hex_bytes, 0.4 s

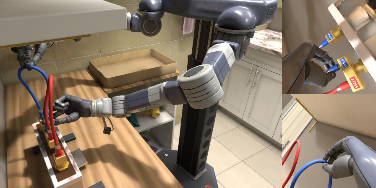R -316 236 571, -4 57 -82, -3 -82 -57, 3, tips 17 39 124, 23 58 125, 6 55 124, -10 43 56, -22 42 51. L -290 417 549, -65 -5 -76, 75 7 -65, 8, tips 15 -33 124, 24 -56 126, 6 -56 125, -10 -42 57, -22 -41 51. Base. Camera 1432, 0 50 86, 100 0 0

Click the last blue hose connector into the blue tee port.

8017F7804800800800AFA7E163E86181894E83280493D8388027D38618047E983C8AF83A7F97F97FE778FFF800800800800800800800800800800800800800800800800800800
